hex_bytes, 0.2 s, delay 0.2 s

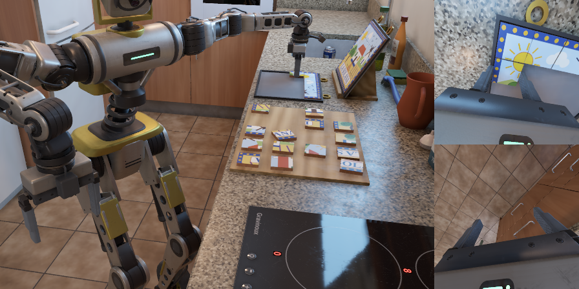R -275 512 655, 0 100 0, 72 0 69, 110. L 328 560 1692, 0 100 1, -17 1 -99, 55. Base. Camera 584, 1 47 88, 100 -1 0

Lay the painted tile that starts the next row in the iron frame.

8008008008008008000008007FF805800800800640800800800
